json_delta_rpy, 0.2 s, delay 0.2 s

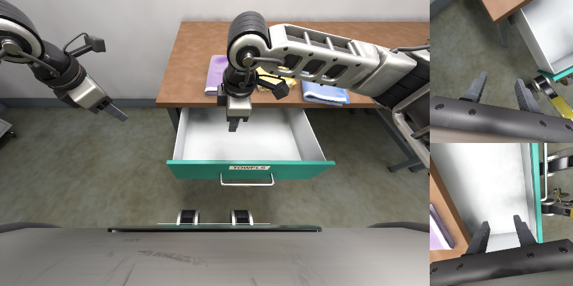R 383 -50 866, 12 0 -99, -99 1 -12, 46. L 396 273 892, 25 -7 -97, -68 -72 -13, 53. Base. Head 0 58. Camera 109 0 1179, 53 0 -85, 0 -100 0

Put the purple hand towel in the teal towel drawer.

{"right": {"position": {"x": 37.3, "y": 1.9, "z": 2.5}, "rotation": {"roll": 0.0, "pitch": -0.9, "yaw": -0.5}, "grip": 0.44}}
